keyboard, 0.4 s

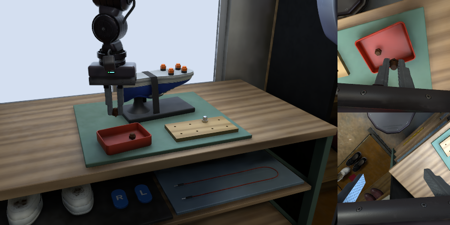R 445 26 716, 0 100 0, -96 0 28, 110. L -135 299 725, 0 100 0, -100 0 -1, 15. Base. Camera 406, 0 39 92, 100 -1 0

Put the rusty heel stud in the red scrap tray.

L> a3 f26 s13 e2 x15
